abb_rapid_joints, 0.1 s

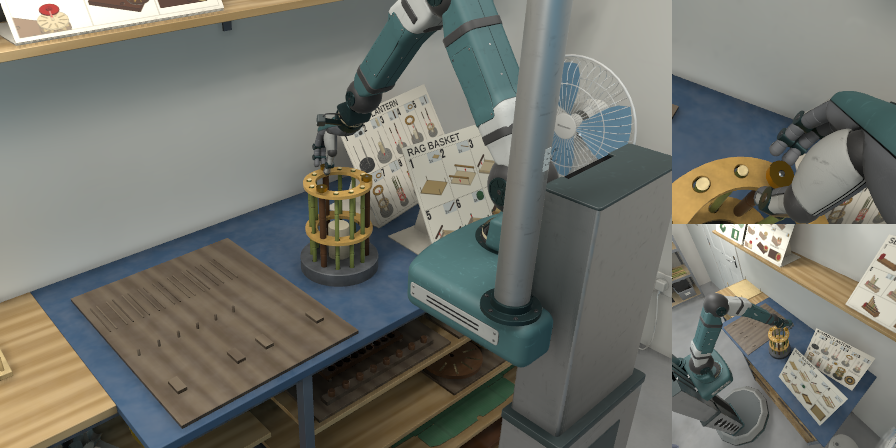R joints 6 28 113 1 19, 630 -33 1094, 7 19 -98, 94 -35 0, 32, tips 15 23 124, 24 70 125, 6 70 125. Torso joints 778. Base. Camera -541 906 1764, 67 -56 -48, -65 -76 -2
MoveAbsJ [5.9,27.6,112.8,0.9,18.6], vmax, fine, tool0;
g_MoveTo 32.1;
Set_thumb [15.3,23.1,123.9];
Set_index [23.9,70.1,125.3];
Set_middle [6.5,70.4,124.8];
Set_torso [777.8];
Set_base [0.0,0.0,0.0];

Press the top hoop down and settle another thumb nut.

MoveAbsJ [5.8,27.7,112.0,2.4,14.7], vmax, fine, tool0;
Set_thumb [15.5,23.2,123.9];
Set_index [23.9,70.3,125.3];
Set_middle [6.5,70.3,124.8];
